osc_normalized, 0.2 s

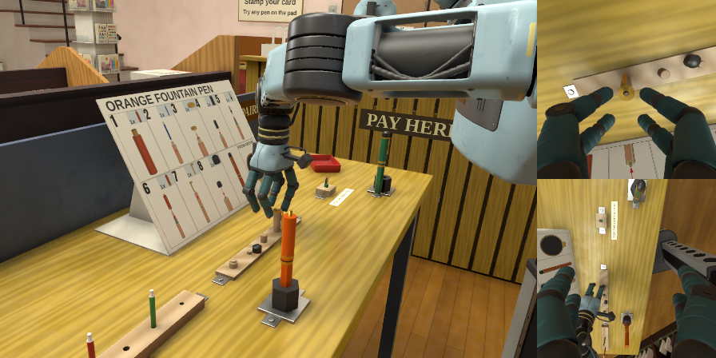R 250 -299 330, 0 0 -100, -97 26 0, 112, tips 19 -66 131, 19 66 131, -19 66 131, -19 -66 131. L 421 -148 58, 0 0 -100, 54 84 0, 29, tips 18 22 131, 19 -23 131, -19 -22 132, -19 22 131. Base. Camera 305 626 397, 15 -93 -34, -98 -17 4

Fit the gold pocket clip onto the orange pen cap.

[0.000, 0.000, 0.000, 0.000, 0.000, 0.000, -1.00, 0.000, 0.000, 0.000, 0.000, 0.000, 0.000, 0.000, 0.000, 0.000, 0.000, 0.000, 0.000, 0.000, 0.000, 0.000, 0.000, 0.000, 0.000, 0.66, 0.000, -0.031, 0.000, 0.000, 0.032, 0.000, 0.000, 0.038, 0.000, 0.000, -0.038, 0.000, 0.000, 0.000, 0.000]
